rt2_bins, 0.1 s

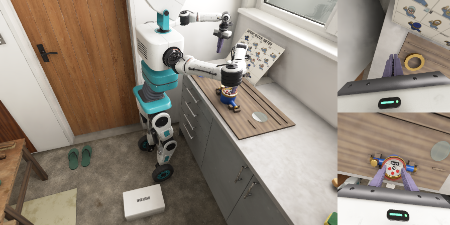R 382 -330 1017, 1 0 -100, -5 -100 0, 54. L 610 107 1039, 0 0 -100, 38 -93 -1, 3. Base. Camera -406 -1061 1719, 33 66 -67, 90 -43 2

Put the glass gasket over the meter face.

0 128 128 125 128 128 128 142 128 128 128 128 128 128 242 128 128 128
